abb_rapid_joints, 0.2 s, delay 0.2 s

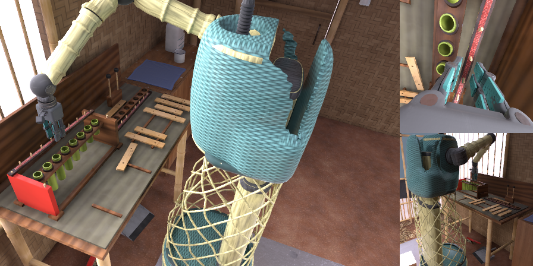R joints 111 -6 49 85 121 53 -11, 710 220 212, 0 -1 -100, 99 -11 0, 29. Torso joints 829. Base. Camera -58 1007 1084, 16 -75 -64, -95 -28 10
MoveAbsJ [110.8,-5.7,48.8,85.2,120.6,52.7,-11.0], vmax, fine, tool0;
g_MoveTo 28.7;
Set_torso [828.8];
Set_base [0.0,0.0,0.0];

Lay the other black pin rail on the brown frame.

MoveAbsJ [115.7,-2.3,50.8,89.0,122.6,55.1,-12.0], vmax, fine, tool0;
